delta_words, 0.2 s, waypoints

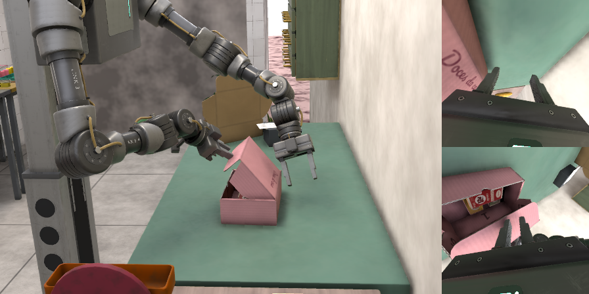R -3 480 1475, 61 58 54, -27 -48 83, 18. L 211 558 1435, 16 80 -58, 94 -31 -17, 65. Base. Camera 654, -1 30 95, 100 4 0

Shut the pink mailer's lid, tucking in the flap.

R right 0 tipaway 0 open 1 L left 4 down 15 away 2 ccw 1 open 11 B500500500
